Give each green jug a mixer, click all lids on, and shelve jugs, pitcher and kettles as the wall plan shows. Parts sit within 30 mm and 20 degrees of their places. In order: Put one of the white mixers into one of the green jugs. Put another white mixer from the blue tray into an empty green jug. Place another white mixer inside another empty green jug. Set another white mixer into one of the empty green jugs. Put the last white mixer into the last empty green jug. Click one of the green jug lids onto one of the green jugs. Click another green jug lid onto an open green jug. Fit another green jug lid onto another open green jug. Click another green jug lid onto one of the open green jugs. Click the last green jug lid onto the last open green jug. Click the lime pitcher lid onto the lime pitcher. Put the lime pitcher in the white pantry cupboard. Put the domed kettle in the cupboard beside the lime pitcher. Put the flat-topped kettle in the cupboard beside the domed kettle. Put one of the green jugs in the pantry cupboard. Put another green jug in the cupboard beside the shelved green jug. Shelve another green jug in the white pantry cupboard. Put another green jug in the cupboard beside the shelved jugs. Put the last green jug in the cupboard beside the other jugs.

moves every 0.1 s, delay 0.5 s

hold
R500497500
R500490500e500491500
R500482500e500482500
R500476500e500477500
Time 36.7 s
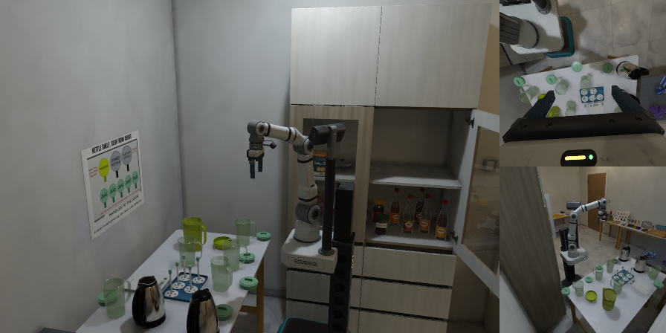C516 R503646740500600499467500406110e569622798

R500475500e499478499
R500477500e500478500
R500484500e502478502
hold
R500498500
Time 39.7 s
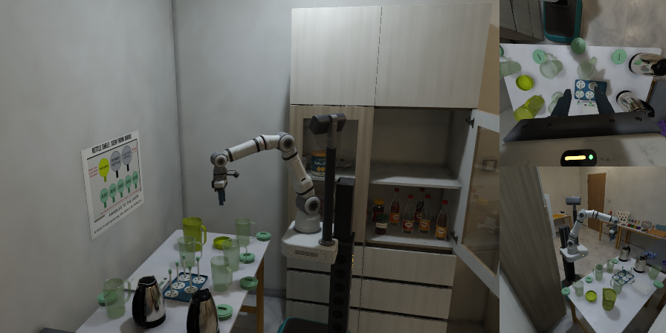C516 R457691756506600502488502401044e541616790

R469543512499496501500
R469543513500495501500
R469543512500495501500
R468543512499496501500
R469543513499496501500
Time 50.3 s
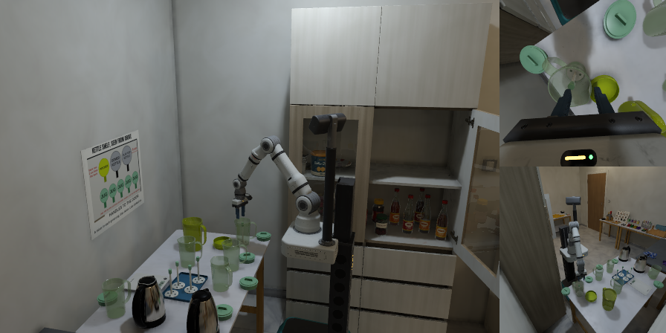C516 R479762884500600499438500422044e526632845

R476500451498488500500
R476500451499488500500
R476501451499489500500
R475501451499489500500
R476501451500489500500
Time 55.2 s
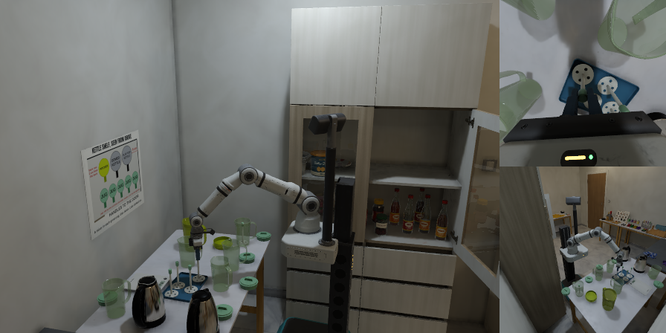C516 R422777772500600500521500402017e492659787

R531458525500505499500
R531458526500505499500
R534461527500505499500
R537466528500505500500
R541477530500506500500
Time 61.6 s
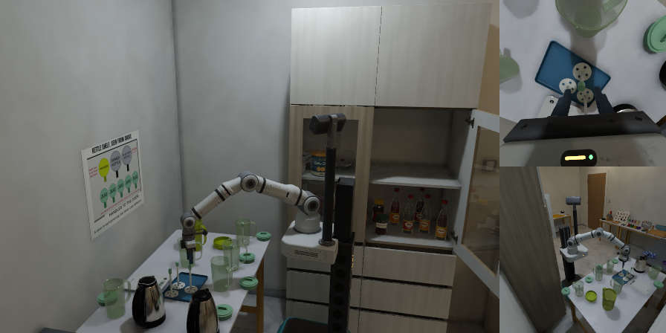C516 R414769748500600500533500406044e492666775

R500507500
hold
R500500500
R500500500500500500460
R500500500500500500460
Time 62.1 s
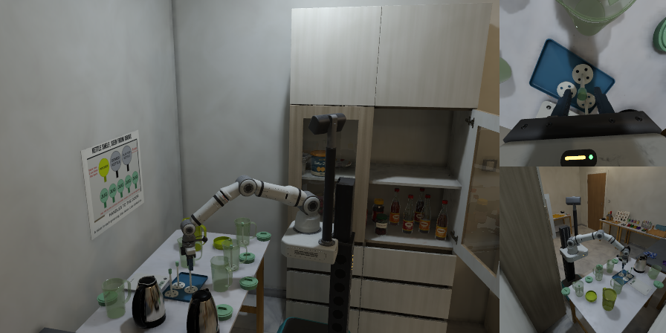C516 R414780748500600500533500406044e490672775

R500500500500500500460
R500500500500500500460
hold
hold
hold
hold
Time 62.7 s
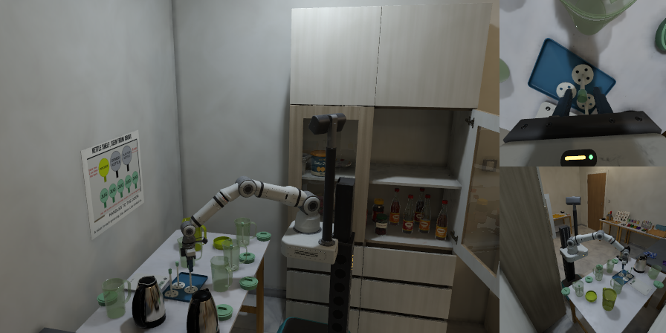C516 R414781748500600500533500406036e489673774

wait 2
R501494500
R501486500
R501474501
R502464501
R505454502500499500500
R510450504
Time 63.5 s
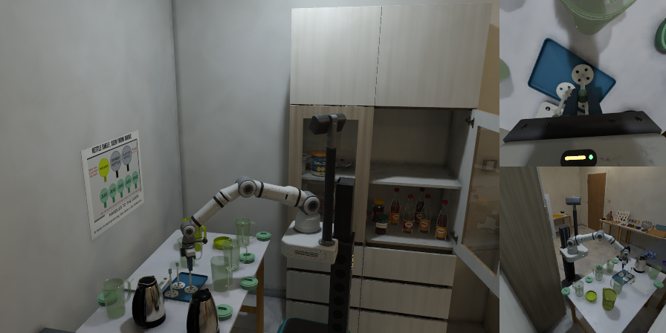C516 R414781748500600500533500406017e489673774

R516449506500499500500
R519450507500499500500
R520451506
R521452505500498499500
R528457505
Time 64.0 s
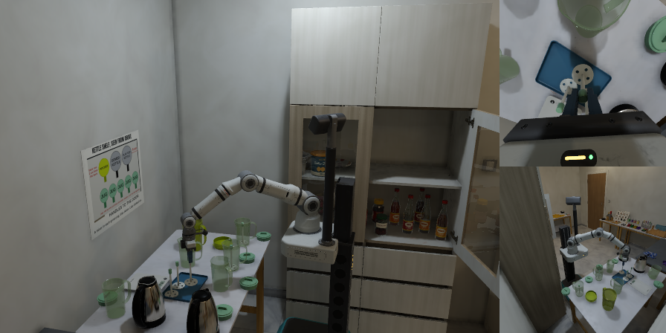C516 R415767749500600500534500406017e493664776

R536466505500498500500
R545481504
R549495503
R548505503501499499500
R541509503
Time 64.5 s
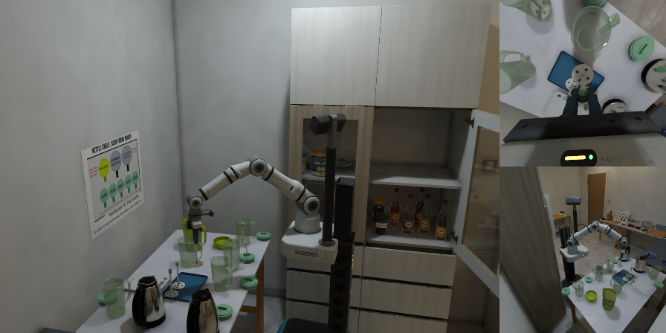C516 R424741752500600500536500407017e505644780

R529509502500499499500
R518506501
R508503501
hold
hold
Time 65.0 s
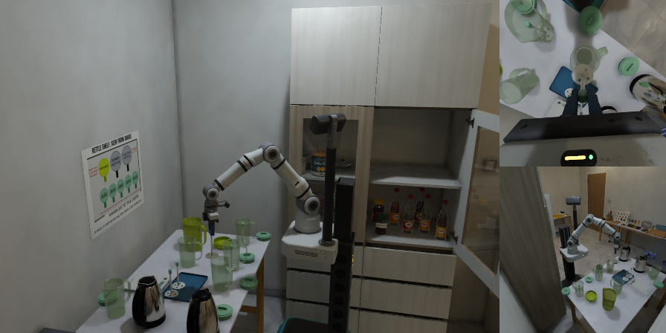C516 R444732753499600500537500407017e522628783

R500500500
R500501500
R500506500
R500514500
R499527500
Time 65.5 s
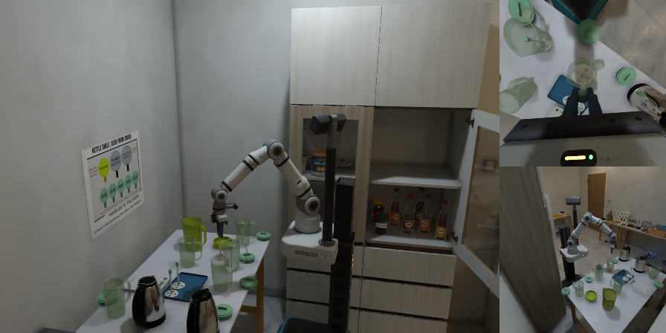C516 R455735754500600500538500408017e527624784

R498539500
R499549500
R499554500
R499555500500499501500
R498553499
R499546499
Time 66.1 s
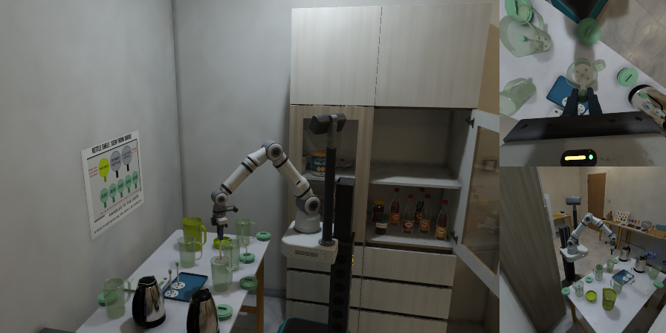C516 R455741754500600500538500408017e524626783

R499536500
R500524500
R500516500500500500517
R500508500
hold
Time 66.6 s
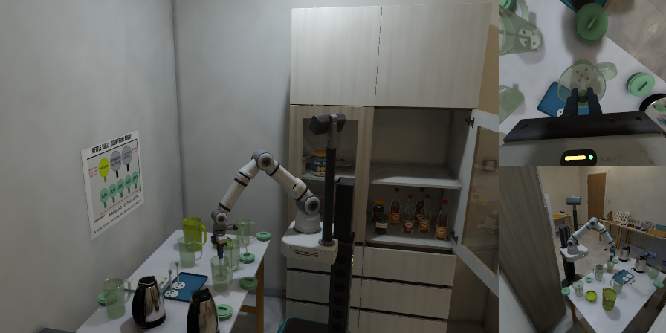C516 R454769754500600500539500408017e511639777

hold
hold
hold
R500493500
R500484500
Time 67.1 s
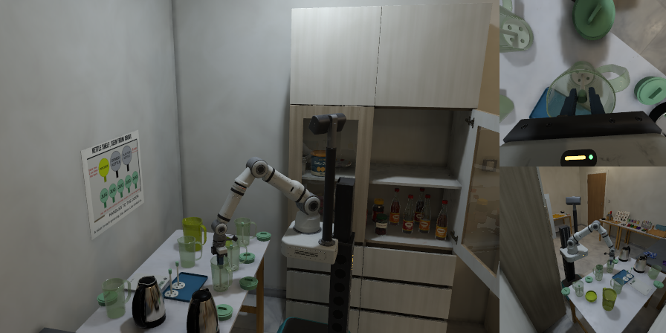C516 R453781754500600500539500408027e505647775

R500470500
R497461501499501500510
R482461502498502503500
R465469503498502506500
R451485503497503507500
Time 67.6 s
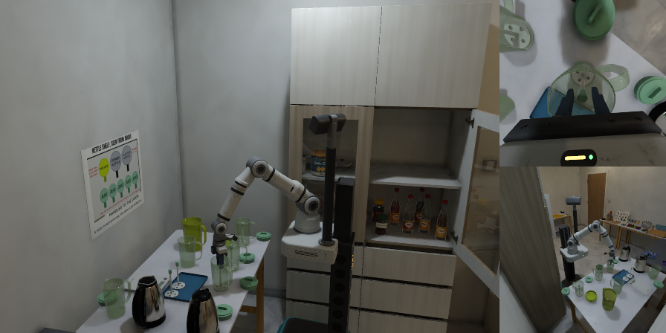C516 R453779754500600500539500408034e505646775

R444498503497504507500
R441506504497504508500
R441507503498504508500
R441507503498504508500
R441507503498504508500
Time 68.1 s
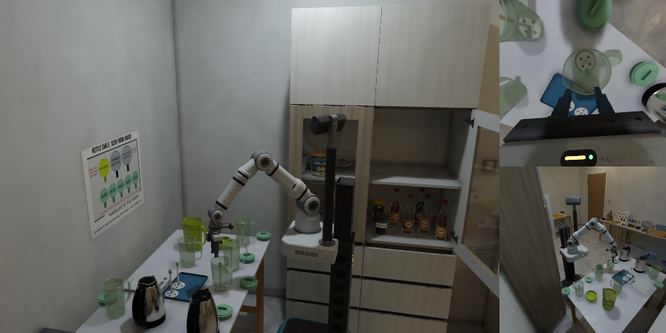C516 R444762755494600498537500407044e511638780

R444508503498504508500
R451508502498503508500
R464507501498503506500
R478505500
R490503499499501502500
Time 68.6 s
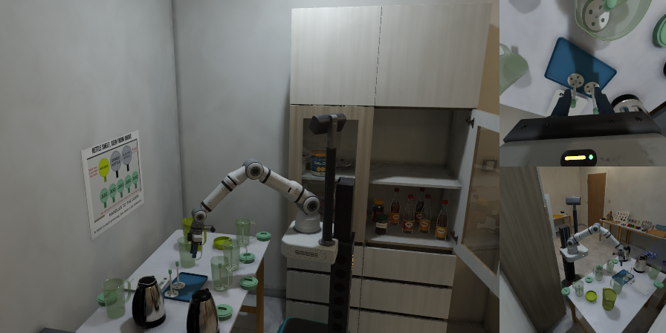C516 R414765757481598494530500405044e499651782

hold
hold
hold
R500505500
R499511500
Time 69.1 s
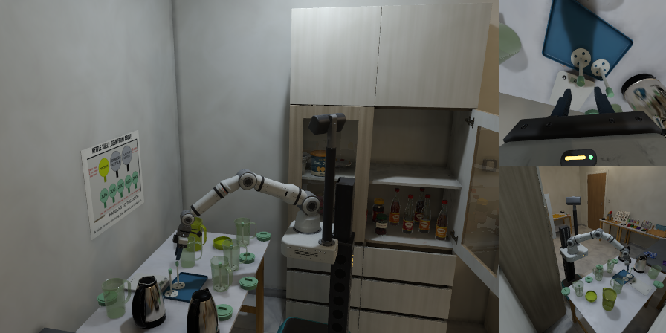C516 R395768758473596493525500403044e490665783

R499521501
R499526501
R499524501
R499517501
hold
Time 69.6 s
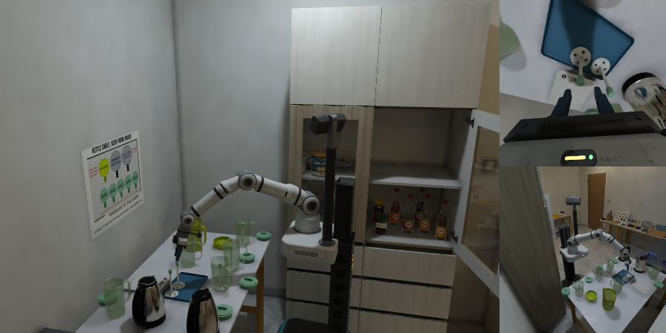C516 R395770758472596492525500403044e490666783

R500502500
hold
R501500500500500500460
R501500500500500500460
R500499500500500500460
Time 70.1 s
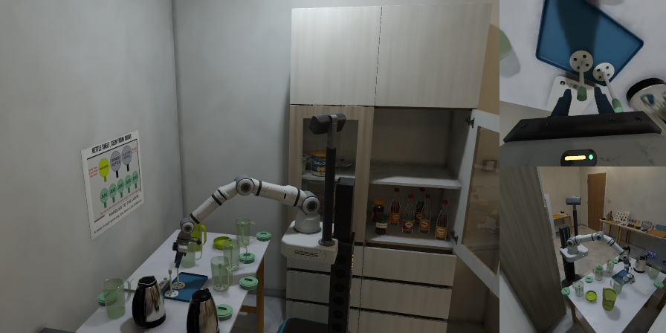C516 R394781758472596492525500403044e487673782

R500499500500500500465
hold
hold
hold
hold
hold
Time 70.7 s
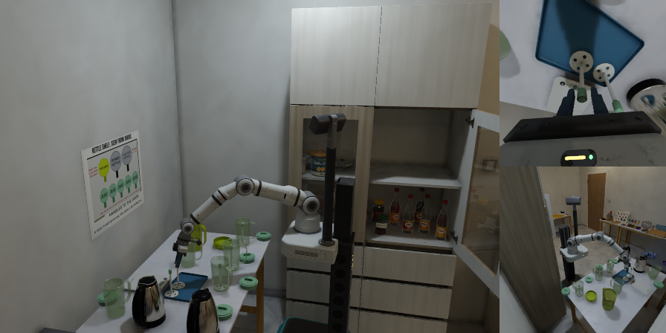C516 R394781758472596492525500403026e487673782

hold
R500495500
R500487500
R500474501
R501464504
R500456512500502500500
R500455521500504500500
R500457530500505500500
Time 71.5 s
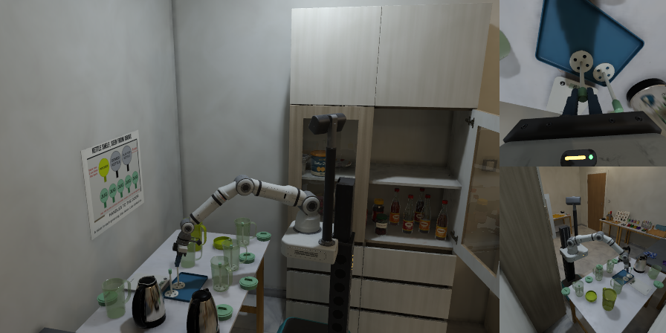C516 R394780758472596492525500403017e487673782

R501460535500505500500
R501462538500506500500
R501462538500506499500
R501463539501507499500
R502465540501507500500
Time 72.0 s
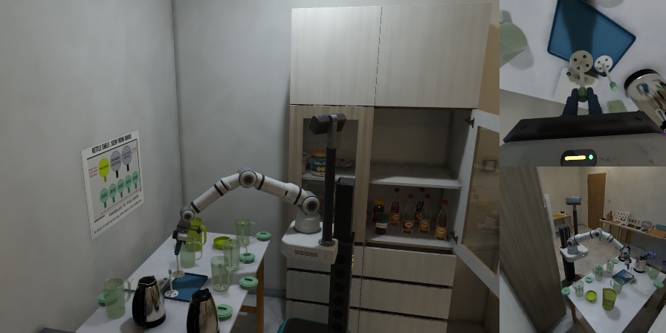C516 R394762763471596493523500403017e491662785

R503470543500507500500
R504475546500507500500
R505486549500508500500
R506497550500508500500
R506505547500507500500
